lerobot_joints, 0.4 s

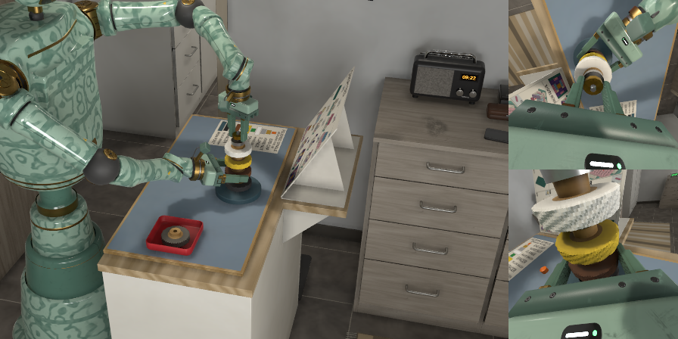R joints 59 0 -104 64 -24 -46 -56, 549 138 83, 80 55 -25, 57 -82 2, 77. L joints 101 21 -110 73 129 -91 143, 546 135 212, -1 0 -100, -92 38 1, 33. Torso joints 435. Base. Camera 1062 -1537 1245, -22 80 -55, 96 28 1
{"right_j1.pos": 58.5, "right_j2.pos": 0.2, "right_j3.pos": -104.4, "right_j4.pos": 64.4, "right_j5.pos": -24.4, "right_j6.pos": -46.1, "right_j7.pos": -56.4, "right_grip.pos": 70, "left_j1.pos": 100.7, "left_j2.pos": 21.0, "left_j3.pos": -110.0, "left_j4.pos": 72.6, "left_j5.pos": 129.2, "left_j6.pos": -90.6, "left_j7.pos": 143.2, "left_grip.pos": 30, "t1.pos": 435.4, "forward.pos": 0.0, "left.pos": 0.0, "turn_left.pos": 0.0}

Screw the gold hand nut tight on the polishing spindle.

{"right_j1.pos": 58.5, "right_j2.pos": 0.2, "right_j3.pos": -104.5, "right_j4.pos": 64.3, "right_j5.pos": -24.2, "right_j6.pos": -46.0, "right_j7.pos": -56.4, "right_grip.pos": 61, "left_j1.pos": 96.5, "left_j2.pos": 22.6, "left_j3.pos": -102.7, "left_j4.pos": 73.2, "left_j5.pos": 125.5, "left_j6.pos": -95.8, "left_j7.pos": 109.0, "left_grip.pos": 0, "t1.pos": 435.3, "forward.pos": 0.0, "left.pos": 0.0, "turn_left.pos": 0.0}
